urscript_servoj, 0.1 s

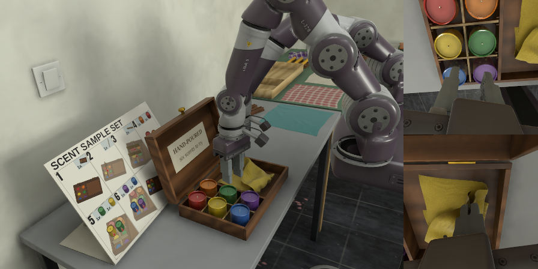R joints -36 50 10 84 0 35 25, 435 88 72, 1 1 -100, 18 -98 -1, 2. L joints 18 36 -12 137 0 19 -32, 359 285 137, 0 0 -100, -26 -97 0, 34. Torso joints 722. Base. Camera -6 961 650, 50 -74 -45, -84 -53 -6
servoj([-0.6337, 0.8677, 0.1819, 1.4740, 0.0070, 0.6053, 0.4437]) # right
rq_move(250) # right
servoj([0.3074, 0.6265, -0.2162, 2.3902, -0.0034, 0.3385, -0.5671]) # left
rq_move(164) # left
set_torso([0.722])
set_base([0.000, 0.000, 0.0000])

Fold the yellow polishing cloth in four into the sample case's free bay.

servoj([-0.6302, 0.8442, 0.1879, 1.4966, 0.0008, 0.6014, 0.3395]) # right
rq_move(255) # right
servoj([0.2699, 0.6469, -0.2089, 2.3673, 0.0099, 0.3325, -0.6989]) # left
set_base([0.000, 0.000, -0.0001])
